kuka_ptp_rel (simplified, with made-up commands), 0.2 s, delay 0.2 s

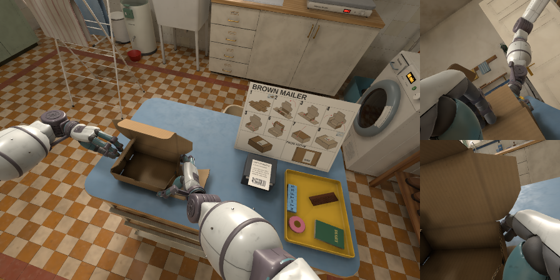R joints 85 38 -122 83 117 11 34, 750 -75 34, 3 76 -64, 100 -5 -2, 119, tips 22 -21 143, 28 152 140, 5 147 143. L joints 53 20 -24 39 116 -91 -100, 752 154 84, -2 -74 -67, -2 67 -74, 34, tips 21 -29 154, 30 -83 154, 6 -85 154. Torso joints 558. Base. Camera 443 -297 730, 60 14 -79, 28 -96 5

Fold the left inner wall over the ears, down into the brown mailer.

R: SET_thumb({thumb_x -0.1, thumb_y -1.4, thumb_z -0.6})
R: SET_index({index_x 0.4, index_y -1.5, index_z 0.6})
L: PTP_REL {A1 -0.12, A2 0.16, A3 -0.67, A4 1.46, A5 -1.17, A6 0.91, A7 0.14}
L: GRIP(39.2)
L: SET_middle({middle_x 0.0, middle_y -0.8, middle_z 1.1})
